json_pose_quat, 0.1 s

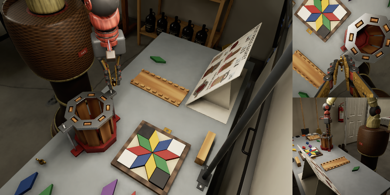R 556 -178 229, 0 1 -100, -68 -74 -1, 14. Base. Camera 908 -549 719, -33 57 -75, 84 53 3
{"arm": {"position": [0.556, -0.178, 0.229], "rotation": [0.005, -0.931, 0.364, 0.003], "gripper": 0.014}, "base": [0.000, 0.000, 0.000]}

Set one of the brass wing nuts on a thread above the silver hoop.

{"arm": {"position": [0.547, -0.189, 0.227], "rotation": [0.003, -0.952, 0.307, 0.000], "gripper": 0.000}}
